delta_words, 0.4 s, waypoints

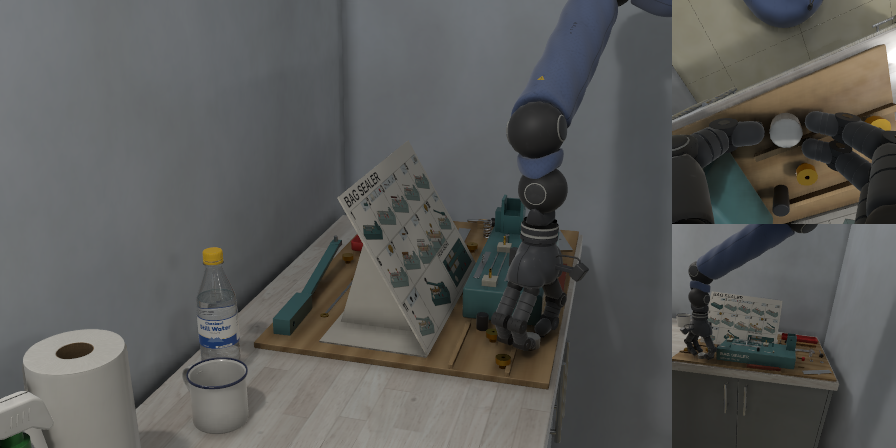R 313 635 1246, -2 100 -2, -71 -3 -71, 39, tips 0 -31 158, 15 30 160, -15 30 160. Base. Camera 657, -1 32 95, 100 3 0

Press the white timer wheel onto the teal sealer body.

R left 1 close 11t500506499i500494499m500493499 B500500500
